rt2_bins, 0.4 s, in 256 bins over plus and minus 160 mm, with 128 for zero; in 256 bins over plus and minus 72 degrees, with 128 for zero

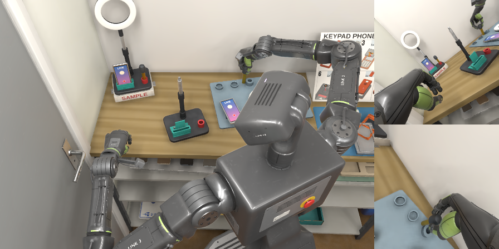R 617 -307 95, 0 0 -100, 100 -8 0, 22, tips 16 26 124, 24 62 125, 6 65 125, -9 40 60, -21 40 54. L 458 301 126, 37 -20 -90, -78 45 -43, 4, tips 15 -37 124, 24 -56 125, 6 -56 125, -10 -40 66, -22 -39 60. Base. Camera -313 385 1148, 57 -24 -78, -45 -89 -5

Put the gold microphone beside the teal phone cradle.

0 128 128 147 128 128 128 236 128 128 128 128 128 128 128 128 128 127 129 127 128 128 128 128 128 128 128 128 128 243 128 128 128 128 128 128 128 128 128 128 128 128 128 128 128 128 128 128
